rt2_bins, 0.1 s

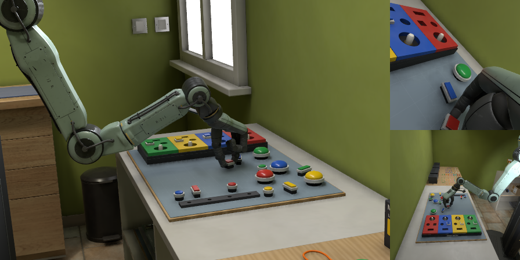R 614 172 40, 0 0 -100, 76 65 0, 9, tips 20 36 148, 21 76 150, 8 52 85, -13 48 75. Base. Camera 678 -1611 572, -9 97 -24, 100 8 -5

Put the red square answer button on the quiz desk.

0 128 134 138 128 128 126 255 128 128 128 128 128 128 128 128 127 128 128 127 128 128 128
